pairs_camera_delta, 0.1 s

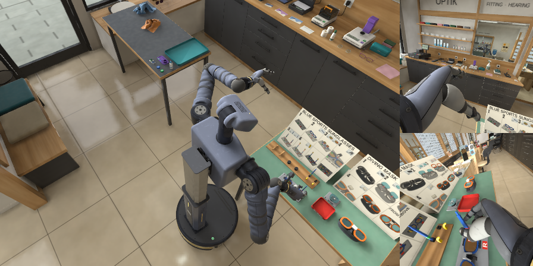R 634 347 1510, 68 -5 73, 54 71 -45, 9, tips 14 30 125, 15 64 126, 6 43 69, -10 41 61, -21 40 56. L 387 -280 1356, 81 31 49, -24 95 -20, 96, tips 15 12 123, 21 -106 124, 4 -106 125, -13 -107 122, -28 -104 102. Base. Camera 2372, 1 -55 -83

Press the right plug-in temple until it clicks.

R: position x=+0 y=+0 z=+0 grip=+1 thumb thumb_x=+0 thumb_y=-1 thumb_z=+0 index index_x=+0 index_y=+0 index_z=+0 middle middle_x=+0 middle_y=+0 middle_z=+2 ring ring_x=+0 ring_y=+1 ring_z=+3 little little_x=+0 little_y=+0 little_z=+2 | L: position x=+0 y=+0 z=+0
